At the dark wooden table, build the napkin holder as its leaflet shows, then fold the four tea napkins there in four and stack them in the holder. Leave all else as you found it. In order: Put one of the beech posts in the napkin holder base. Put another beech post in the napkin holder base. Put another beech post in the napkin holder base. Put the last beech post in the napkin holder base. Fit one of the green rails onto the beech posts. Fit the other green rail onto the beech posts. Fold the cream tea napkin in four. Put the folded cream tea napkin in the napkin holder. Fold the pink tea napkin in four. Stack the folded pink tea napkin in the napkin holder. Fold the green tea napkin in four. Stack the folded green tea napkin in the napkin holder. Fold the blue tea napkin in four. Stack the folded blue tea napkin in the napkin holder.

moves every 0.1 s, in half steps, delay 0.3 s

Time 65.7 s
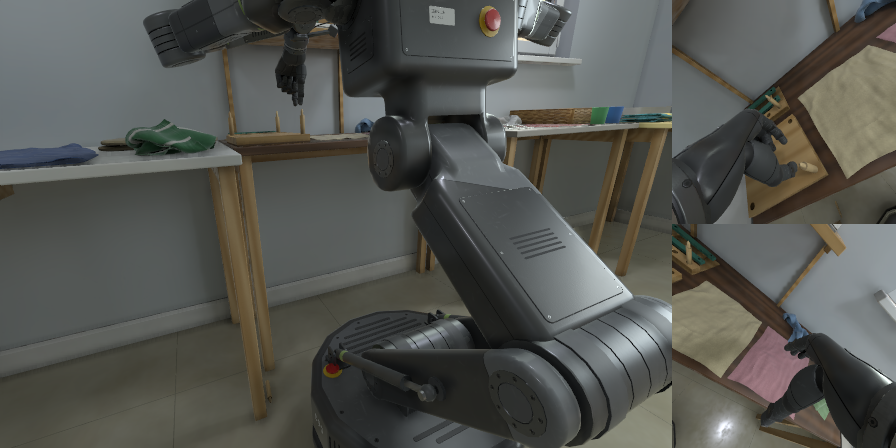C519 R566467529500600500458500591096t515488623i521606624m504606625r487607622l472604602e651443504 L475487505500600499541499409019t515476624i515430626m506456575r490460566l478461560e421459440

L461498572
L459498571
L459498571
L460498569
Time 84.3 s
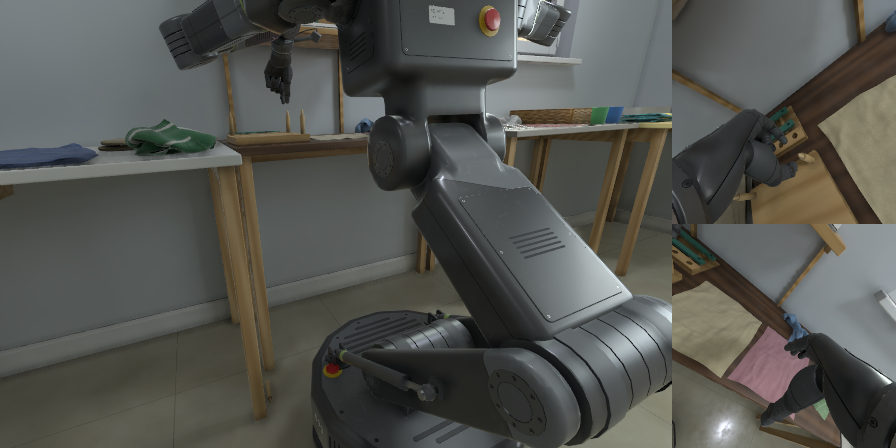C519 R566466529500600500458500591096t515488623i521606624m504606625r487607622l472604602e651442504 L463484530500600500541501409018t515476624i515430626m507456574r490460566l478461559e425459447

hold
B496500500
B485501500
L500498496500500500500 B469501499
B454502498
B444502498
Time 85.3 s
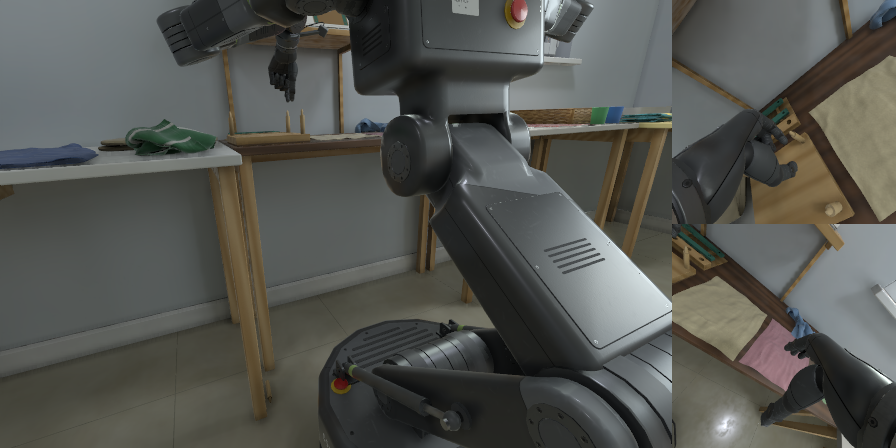C519 R573466513500600500458500591096t515488623i521606624m504606625r487607622l472604602e658442488 L470483515500600500540500408018t515476624i515430626m507456574r490460566l478461560e431458432

B482500500
hold
hold
hold
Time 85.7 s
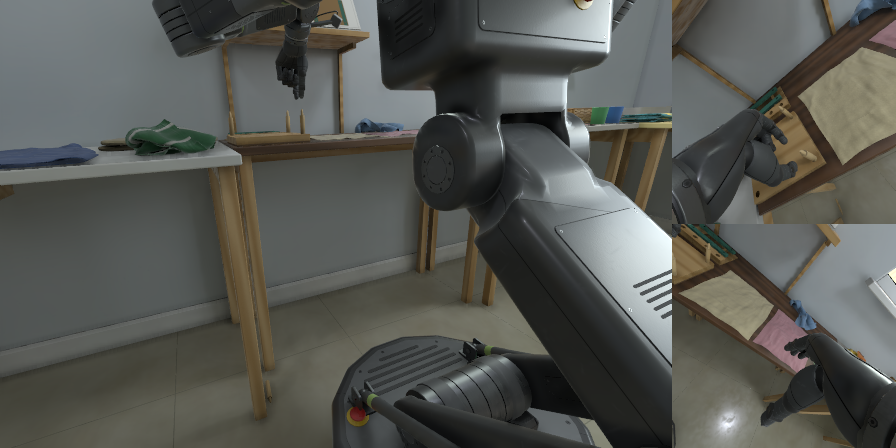C519 R581466494500600500459500591096t515488623i521606624m504606625r487607622l472604602e666442469 L478483496500600501540501408018t515476624i515430626m507456574r490460566l478461560e440458415

hold
hold
hold
hold
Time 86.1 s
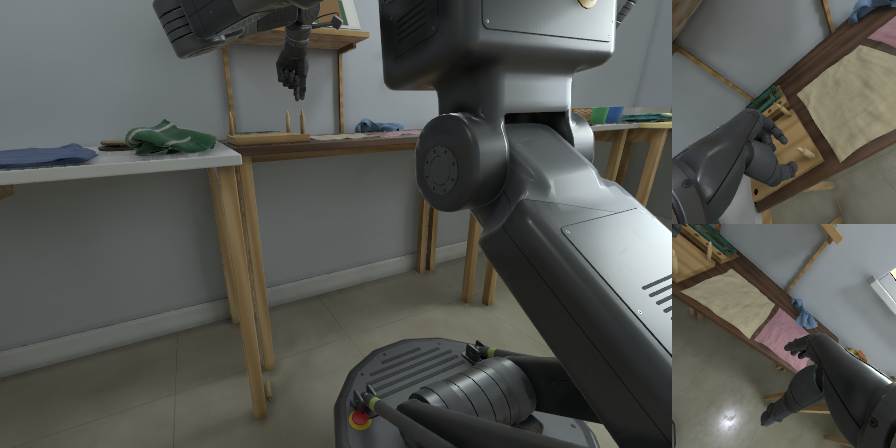C519 R581467495500600500459501591096t515488623i521606624m504606625r487607622l472604602e667442468 L478484496500600500540500408018t515476624i515430626m507456574r490460566l478461560e440458414

hold
hold
hold
L497500476500496500500
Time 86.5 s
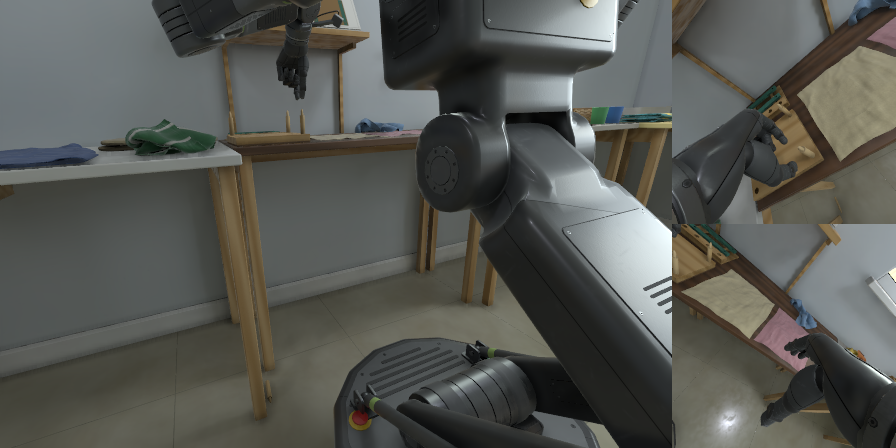C519 R581466494500600500459500591096t515488623i521606624m504606625r487607622l472604602e667442468 L478484495500600500540500408018t515476624i515430626m507456574r490460566l478461560e440458413

L494504453500494500500
L488510423500488500500
L485512403500486500500
L485516389500484500500
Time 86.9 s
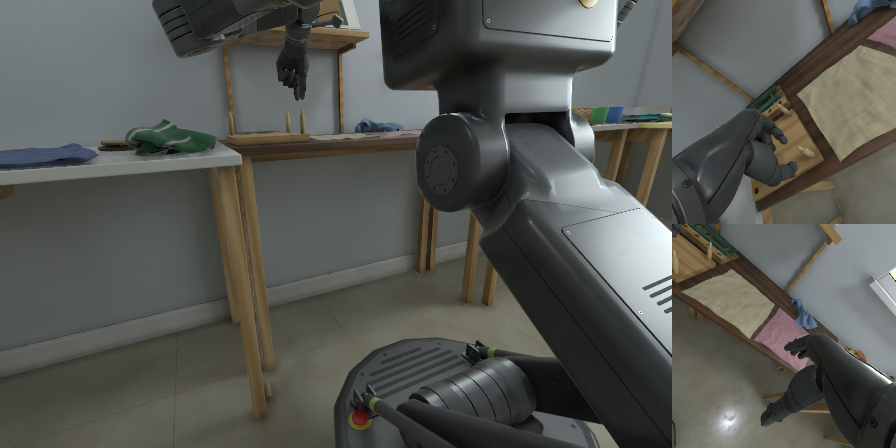C519 R581466494500600500459500591096t515488623i521606624m504606625r487607622l472604602e667442468 L478484495500600500540500409018t515476624i515430626m507456574r490460566l478461560e440458413

L487522390498484499500
L488540398498482499500e472514430
L488558409498480499500e477520433
L491580429498482499500e485530444
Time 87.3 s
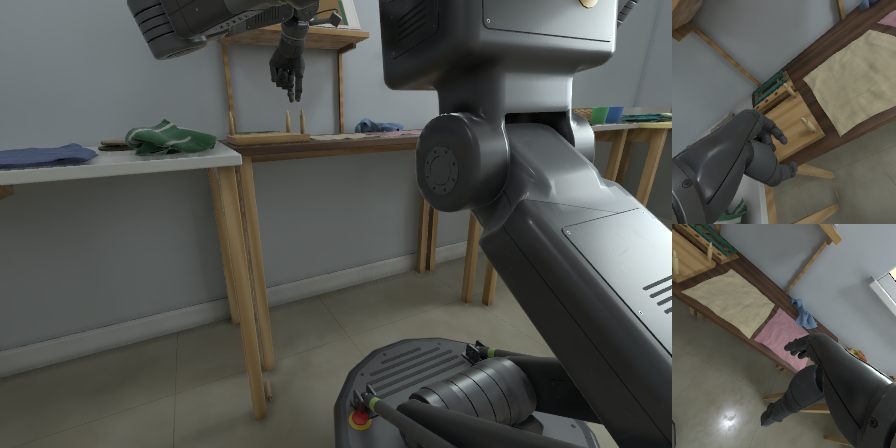C519 R581466494500600500459500591096t515488623i521606624m504606625r487607622l472604602e667442468 L476486479499600501548501412018t515476624i515430626m507456574r490460566l478461560e434461403

L495596451498484499500e495542459
L497606471500486500500e502548471
L500610479500486500500e508548477
L501610482500486500500
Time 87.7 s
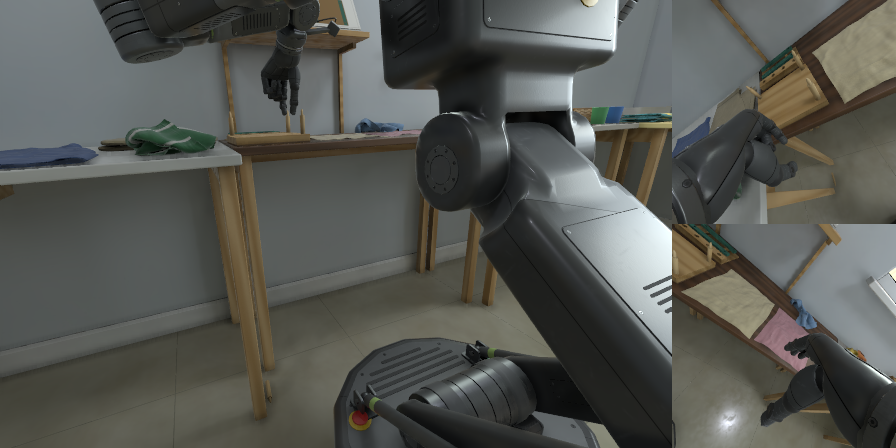C519 R581466494500600500459500591096t515488623i521606624m504606625r487607622l472604602e667442468 L474496461500600501558500419018t515476624i515430626m507456574r490460566l478461560e430465390

L500606484500488500500
L499590486500490500500
L499568490500492500500
L501534494
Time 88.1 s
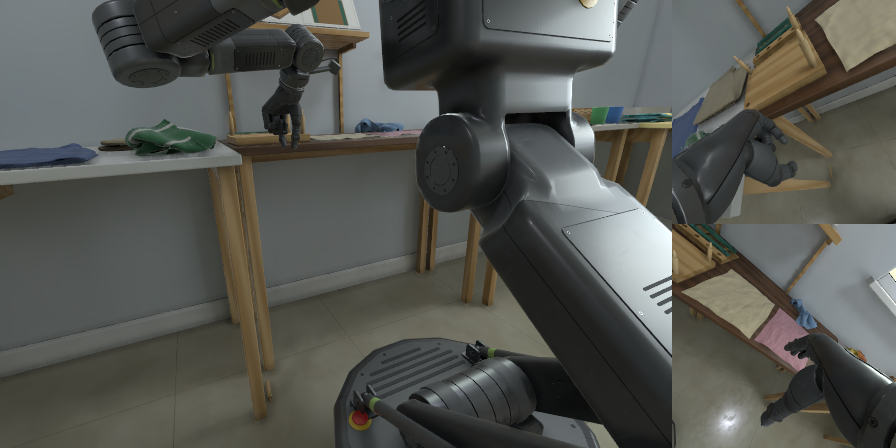C519 R581466494500600500459500591096t515488623i521606624m504606625r487607622l472604602e667442468 L474517457500600500566500424018t515476624i515430626m507456574r490460566l478461560e431474385

hold
hold
hold
hold
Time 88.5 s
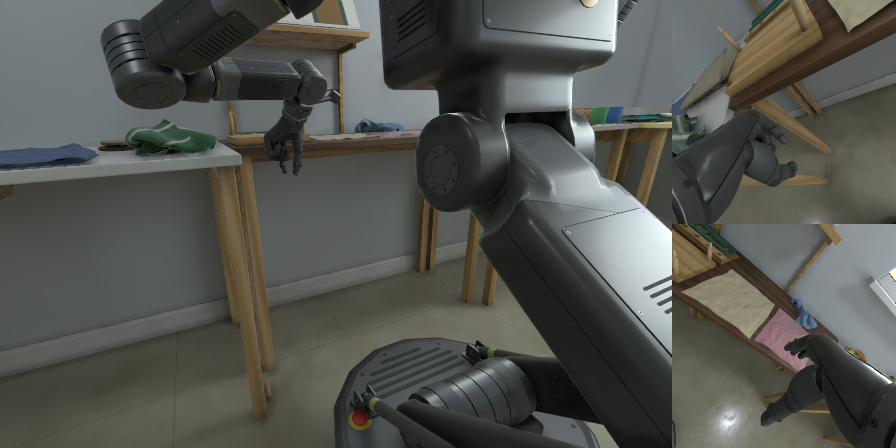C519 R581466494500600500459500591096t515488623i521606624m504606625r487607622l472604602e667442468 L473531455500600500570500428018t515476624i515430626m507456574r490460566l478461560e433480383

L502512488500496500500
L505530473500494500500
L512554452500490500500e506522481
L515568440500486500500
L515576435500484500500
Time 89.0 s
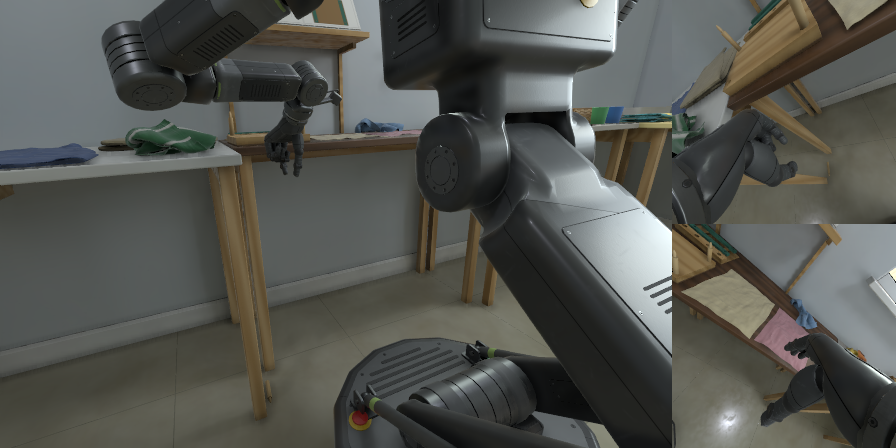C519 R581466494500600500459500591096t515488623i521606624m504606625r487607622l472604602e667442468 L474532455500600500570500429018t515476624i515430626m507456574r490460566l478461560e433481383

L511582433500484500500
L507584438502482501500
L501588439500478500500e517536473
L496588445500476500500e519534478
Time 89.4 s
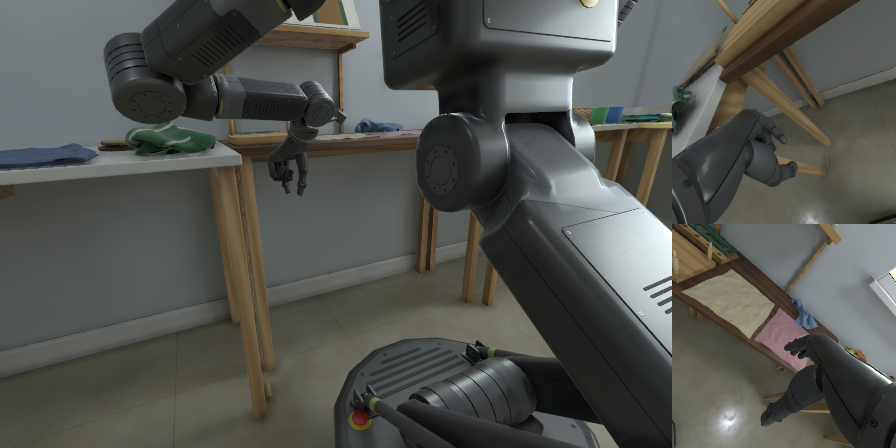C519 R581466494500600500459500591096t515488623i521606624m504606625r487607622l472604602e667442468 L476544445500600500576500435018t515476624i515430626m507456574r490460566l478461560e434486378

L492588448500474500500e520532479
L489590449500474500500e522534476
L489592449500474500500e523532478
L487590449500476500500
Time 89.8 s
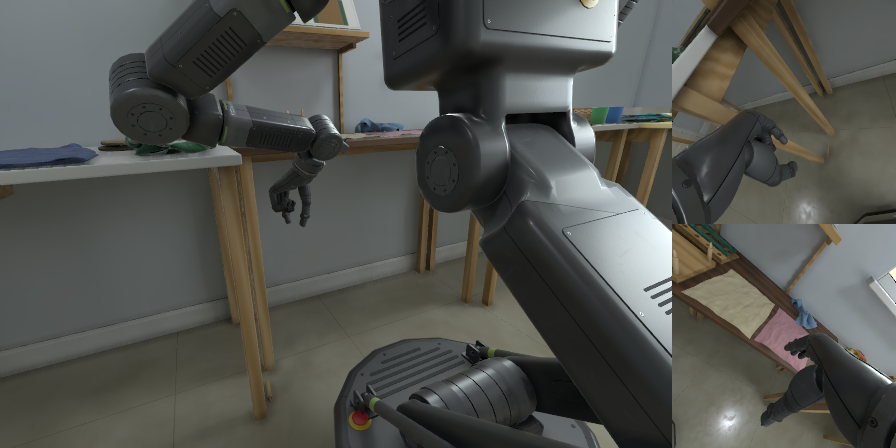C519 R581466494500600500459500591096t515488623i521606624m504606625r487607622l472604602e667443468 L477560434500600500584500445018t515476624i515430626m507456574r490460566l478461560e437493372

L486588451500476500500
L480588448500476500500
L479586447500476500500
L475586445500476500500e523524483
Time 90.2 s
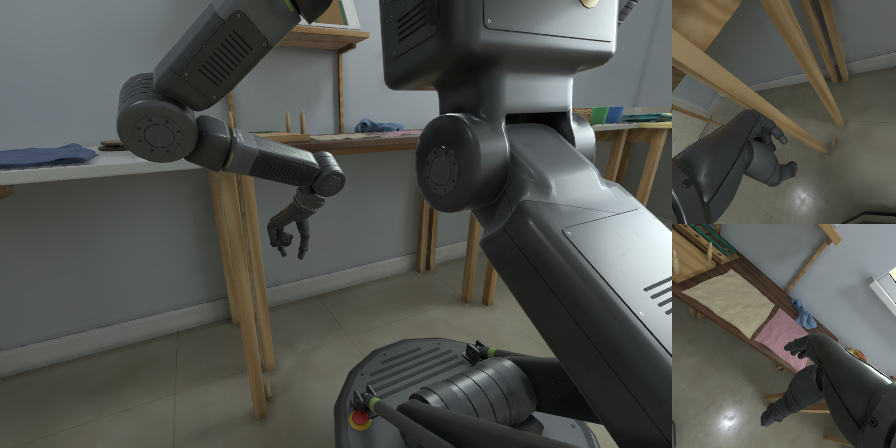C519 R581466494500600500459500591096t515488623i521606624m504606625r487607622l472604602e667442468 L475578424500600500592500460018t515476624i515430626m507456574r490460566l478461560e442499368

L473584444500476500500e521522486
L469582444500476500500e521522486
L470582443500476500500e524524486
L467580443500478500500e527524488
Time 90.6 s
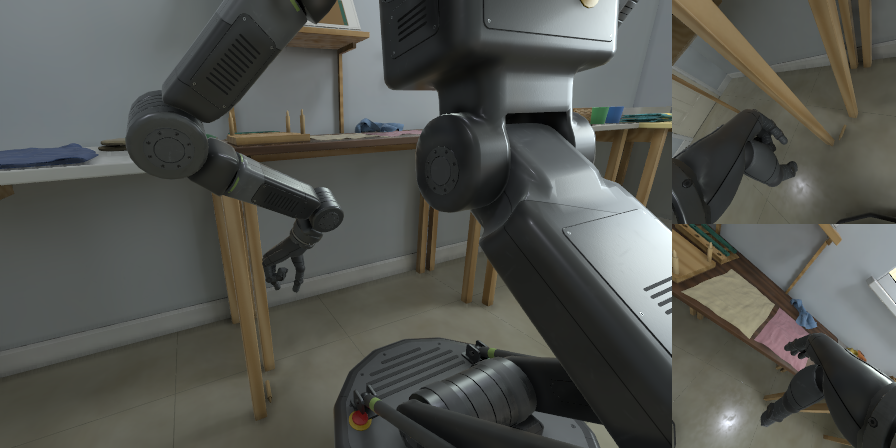C519 R581466494500600500459500591096t515488623i521606624m504606625r487607622l472604602e667442468 L471595414500600500597500475018t515476624i515430626m507456574r490460566l478461560e446504364

L469580444499478502500e530524491
L475566454500482500500
L482548465500486500500
L489524483500492500500
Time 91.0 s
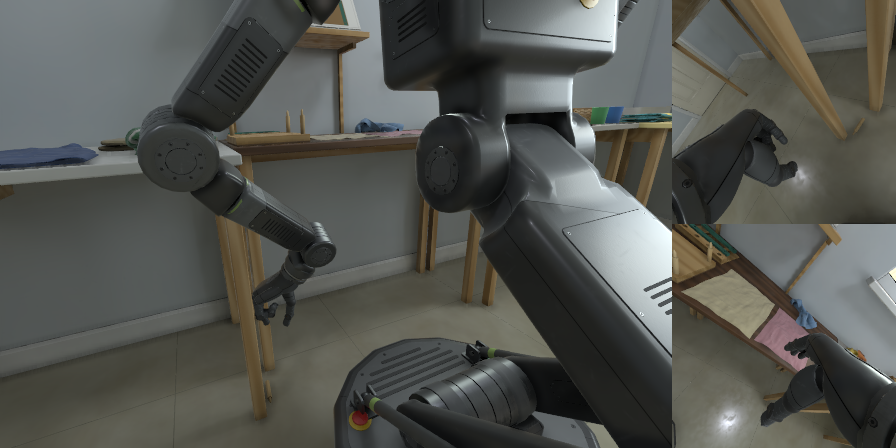C519 R581466494500600500459500591096t515488623i521606624m504606625r487607622l472604602e667442468 L465611403500600500600500490018t515476624i515430626m507456574r490460566l478461560e451509361

L495508493
hold
hold
hold
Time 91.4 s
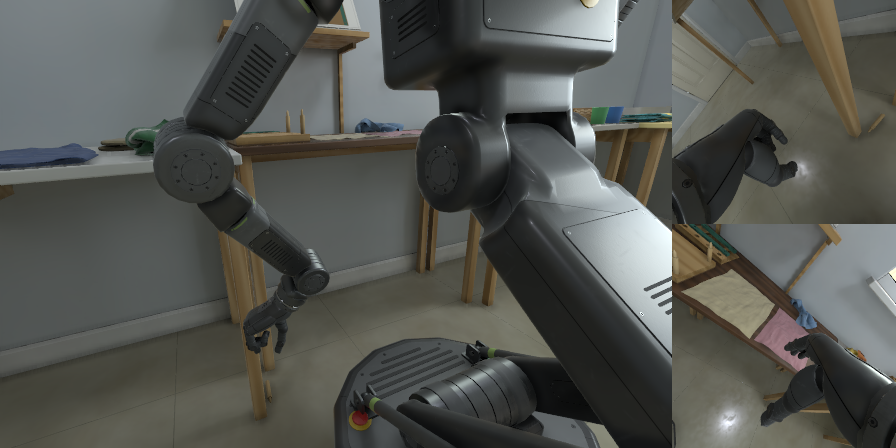C519 R581466494500600500459500591096t515488623i521606624m504606625r487607622l472604602e667442468 L462621396500600500600500500018t515476624i515430626m507456574r490460566l478461560e455512360

hold
hold
L501500503
hold
L501500503
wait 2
L500500500
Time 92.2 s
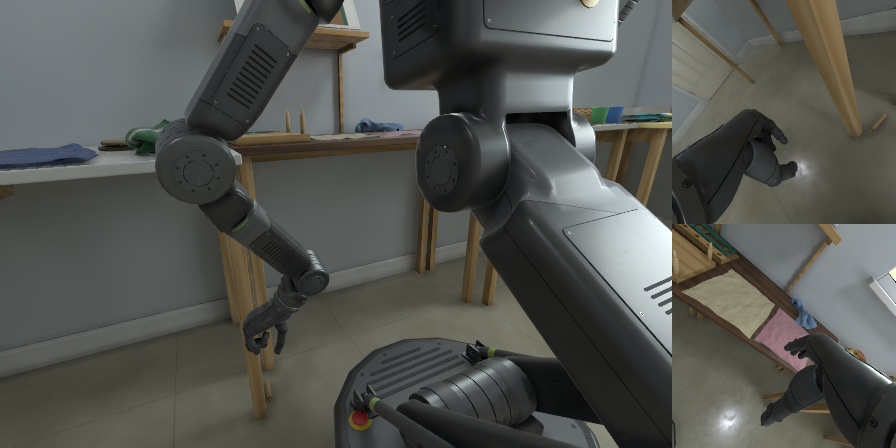C519 R581466494500600500459500591096t515488623i521606624m504606625r487607622l472604602e667442468 L462621397500600500600500500018t515476624i515430626m507456574r490460566l478461560e455512360

R500496500 L500504500
Re497508505 L501510498e496512503
Re495516509 L499518497e495520502
Re492522514 L499524497e492528502
R498494499e490522515 L500526500e494530503
Re488526518 L501532498498500499500e494536503
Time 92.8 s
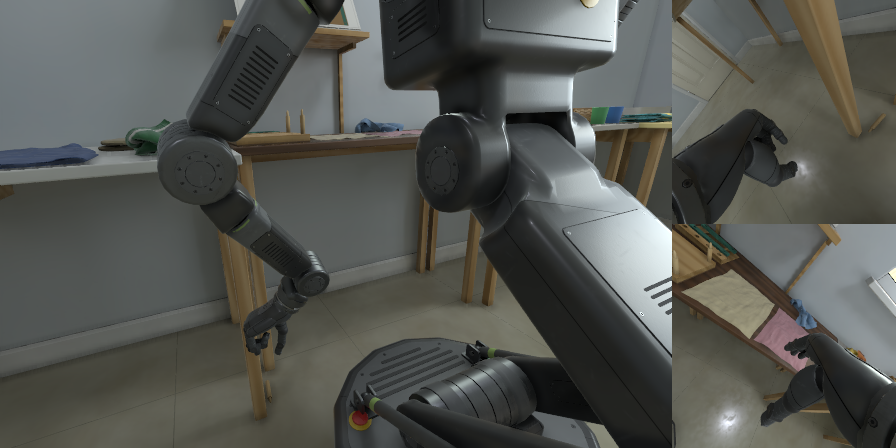C519 R581466494500600500459500591096t515488623i521606624m504606625r487607622l472604602e667443468 L462622397500600500600500500018t515476624i515430626m507456574r490460566l478461560e456513360

Re486530522 L499538497e492542502
Re484534525 L499542497e489548503
Re480536528 L501544498e486550504
Re479538530 L500546500e486552504
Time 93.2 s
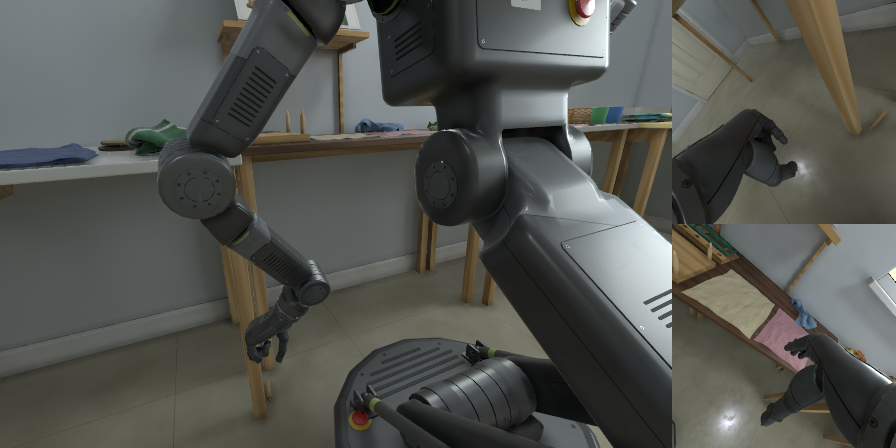C519 R581466494500600500459500591096t515488623i521606624m504606625r487607622l472604602e665447471 L462628396500600500600500500018t515476624i515430626m507456574r490460566l478461560e454519361

Re477536530 L500548500e488554505
Re473536533 L500550500e488556505
Re472536535 L500548500e488556505
Re469536536 L500548500e486556504
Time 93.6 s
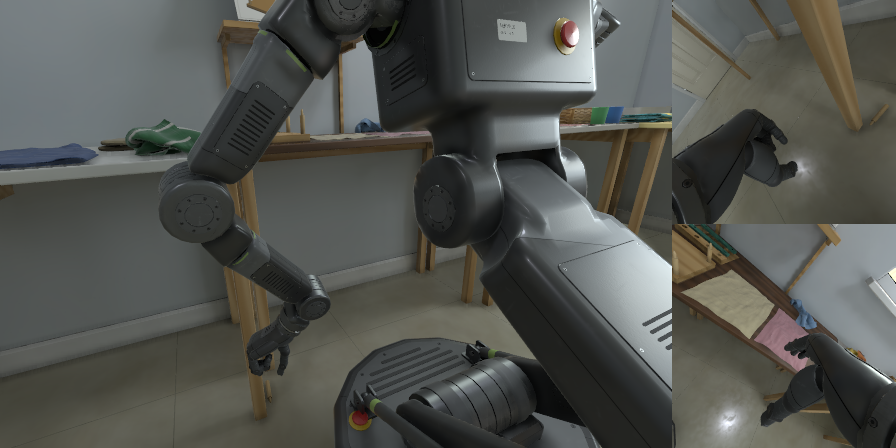C519 R581466494500600500459500591096t515488623i521606624m504606625r487607622l472604602e661454476 L462636396500600499600500500018t515476624i515430626m507456574r490460566l478461560e452528362

Re469534536 L500546500e485556503
Re467532535 L500542500e482554504
Re476524523 L499540502e485550503
R501498498e487514511 L499536502e486546504
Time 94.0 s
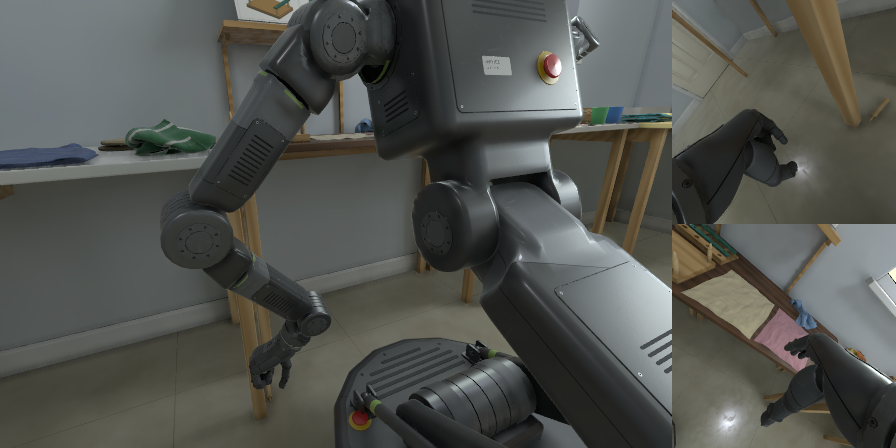C519 R581466494500600500459500591096t515488623i521606624m504606625r487607622l472604602e656461482 L462646396500600499600500500018t515476624i515430626m507456574r490460566l478461560e450539363

R502498496e496506500 L499532502e489540503
R502500496e497506496 L500526500e491534504
R499502497e497506496 L499522502e492528502
L499516502502500501500e495522502
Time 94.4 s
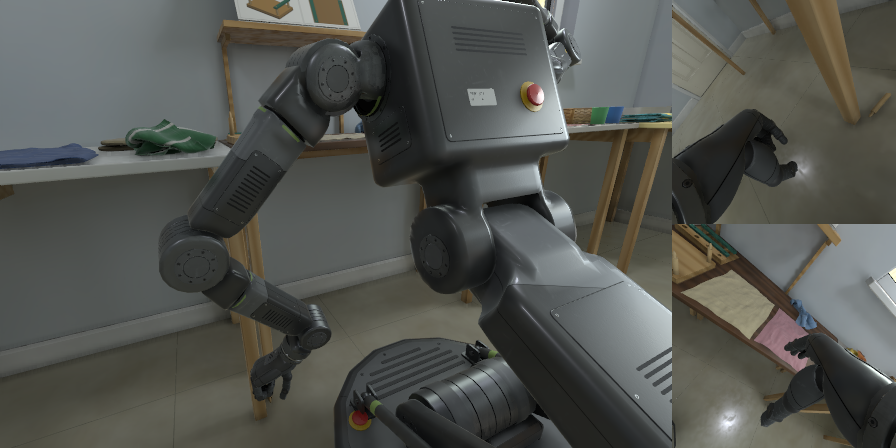C519 R581466494500600500459500591096t515488623i521606624m504606625r487607622l472604602e652465487 L462654396500600499600500500018t515476624i515430626m507456574r490460566l478461560e447549363

R500502500 L499510502e496514503
L499502502e497506501
Re502500496
hold
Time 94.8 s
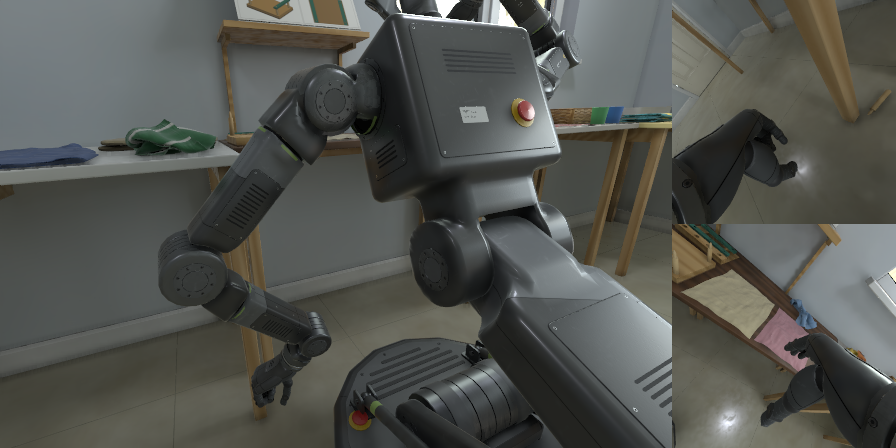C519 R581466494500600500459500591096t515488623i521606624m504606625r487607622l472604602e651466487 L462659396500600499600500500018t515476624i515430626m507456574r490460566l478461560e445554364

hold
hold
R499506502 L504506497e515508476
R498522504498500499500e499520506 L507522495e547530430
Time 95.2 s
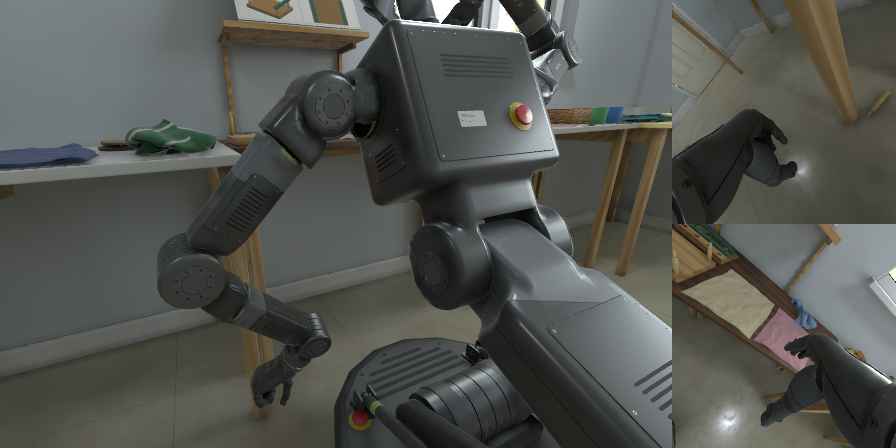C519 R581466494500600500459500591096t515488623i521606624m504606625r487607622l472604602e651466486 L461659397500600500600500500018t515476624i515430626m507456574r490460566l478461560e445555364

R497540505e497536510 L508538493498500499500e581554394
R498544504e495544509 L501542494e603562386
R502530496e498534504 L495530504502500501500e625554395
R504504489502500501500e500512496 L490508506e637534415
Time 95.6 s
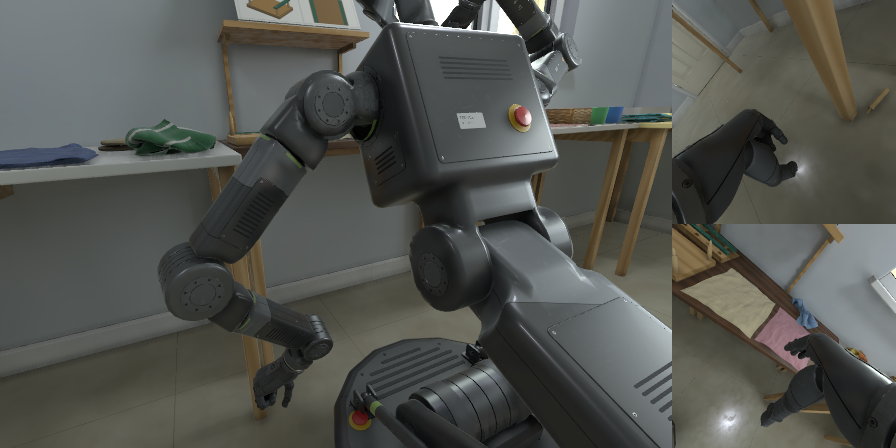C519 R581469494501600499459501591096t515488623i521606624m504606625r487607622l472604602e651468487 L463662396500600499600500500018t515476624i515430626m507456574r490460566l478461560e448557359

Le600512450
R502492492502500501500 L494494499503500504500
hold
L500500500
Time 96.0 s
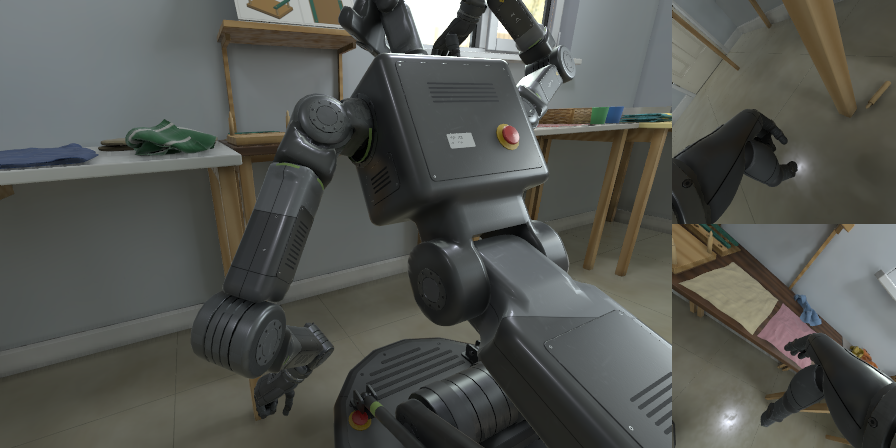C519 R581474494500600500459501591096t515488623i521606624m504606625r487607622l472604602e651474488 L462667397501600499600499500018t515476624i515430626m507456574r490460566l478461560e470567340

hold
L501504503t500501500i500499500
L498516504
L496530507
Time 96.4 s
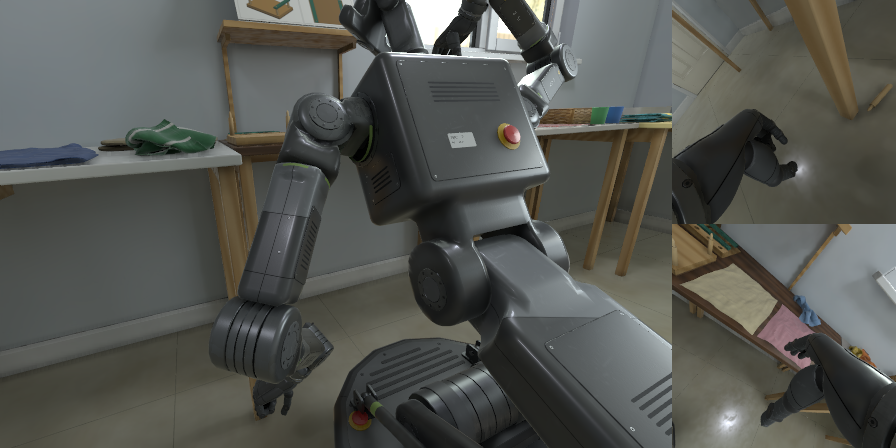C519 R581474494500600500459500591096t515488623i521606624m504606625r487607622l472604602e651473487 L461666397499600500600501500018t515476624i515430626m507456574r490460566l478461560e476567337

L494544511501498498500
L493554512
L492558514
L492558514500498500500
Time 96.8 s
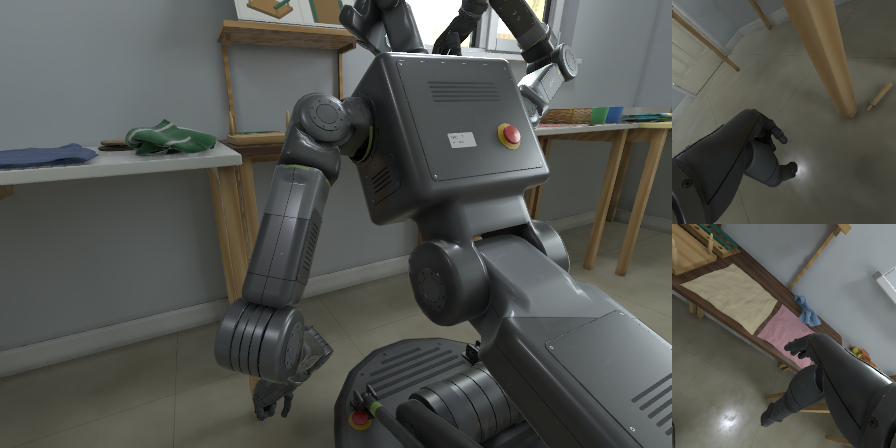C519 R581474494500600500459500591096t515488623i521606624m504606625r487607622l472604602e651473487 L461670398499600500600501500020t515477624i516429626m507456574r490460566l478461560e477569339

L492558514
L492558514
L491558513500498500500
L491556513e505526557
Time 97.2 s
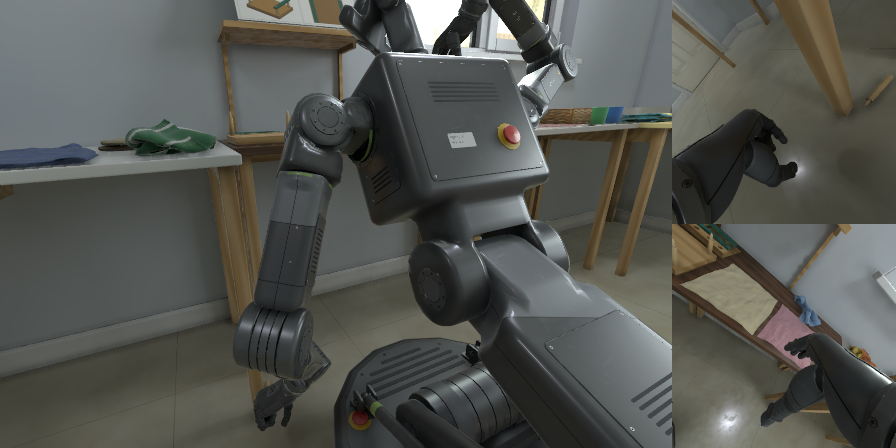C519 R581474494500600500459500591096t515488623i521606624m504606625r487607622l472604602e651473487 L459681400500600500600500502020t515477624i516429626m507456575r490460566l478461560e480575346

L491558513
L492552511
L495542509500498500500
L496526507
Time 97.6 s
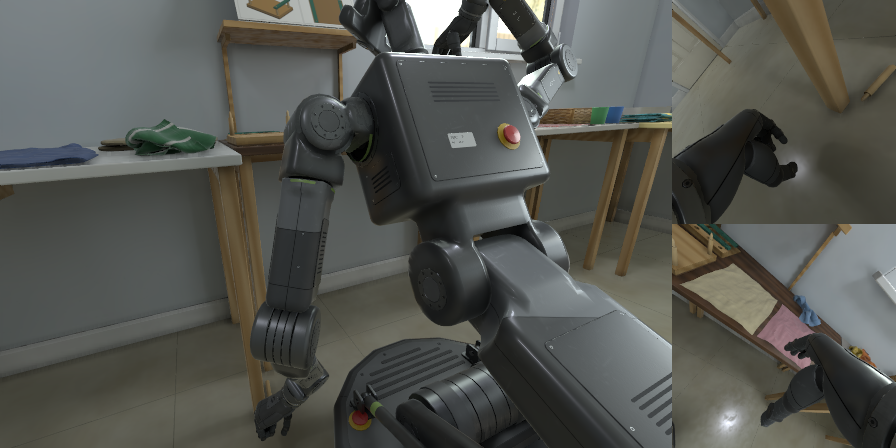C519 R581474494500600500459500591096t515488623i521606624m504606625r487607622l472604602e651473487 L458693403500600500600500503020t515477624i516429626m507456575r490460566l478461560e482580356

hold
L500502500
hold
hold
